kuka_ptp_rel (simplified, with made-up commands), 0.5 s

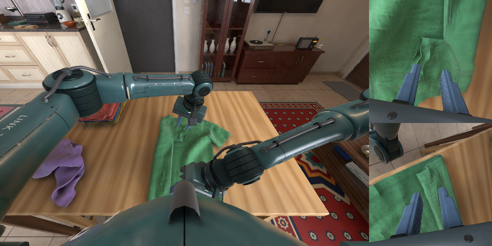R joints 90 36 -116 140 50 -36 -57, 246 18 866, 0 65 -76, 7 76 65, 25. L joints 89 4 -98 75 80 -94 -123, 499 5 878, 12 25 -96, 24 93 27, 30. Torso joints 349. Base. Head 0 45. Camera 111 0 1280, 71 0 -71, 0 -100 0

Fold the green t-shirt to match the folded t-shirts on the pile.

R: PTP_REL {A1 7.82, A2 -2.20, A3 0.69, A4 0.16, A5 13.42, A6 -4.17, A7 -0.77}
L: PTP_REL {A1 0.90, A2 6.00, A3 4.36, A4 6.52, A5 2.77, A6 0.61, A7 4.33}
